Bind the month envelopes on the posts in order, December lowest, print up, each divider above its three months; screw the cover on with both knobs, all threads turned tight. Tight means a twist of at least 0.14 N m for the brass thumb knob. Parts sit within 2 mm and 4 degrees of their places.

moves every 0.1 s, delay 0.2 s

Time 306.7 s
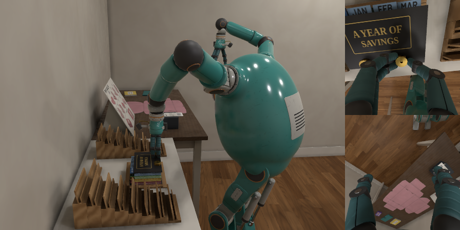C516 R572551715501600500437501423126t500425646i512574647m488574647e641521715 L485624533500600500515500599017t500517645i512482646m488483646e513519482

L500500500500555500500
L500500500500555500500
L500500499500555500500e501499500
L500500499500555501500
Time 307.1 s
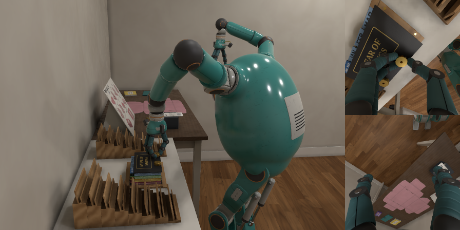C516 R572551715501600500437501423126t500425646i512574647m488574647e641521715 L485624533500600500583500556017t500517645i512482646m488483646e512518482

L500500499500555501500
L500500500499555500500e499499500
L500500500499556500500
L500500500500552500500
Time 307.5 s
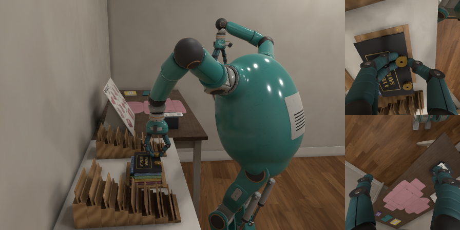C516 R572551715501600500437501423126t500425646i512574647m488574647e641521715 L485624532500600500597500477017t500517645i512482647m488483646e513517483

L500500500500532500500
L500500500500511500500
L500500500500502500500
hold
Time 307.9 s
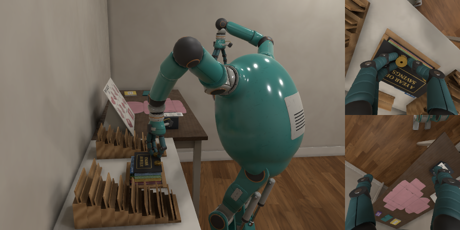C516 R572551715501600500437501423126t500425646i512574647m488574647e641521715 L485624532500600500560500420017t500517645i512483646m488483646e512516483

Lt500493497i500506498m500505498
L500499500500497500500t500498499i500502499m500502499
L500498500500493500500t500501500i500499500m500499500
L501498500500480500500t500502500i500498500m500498500e502502498
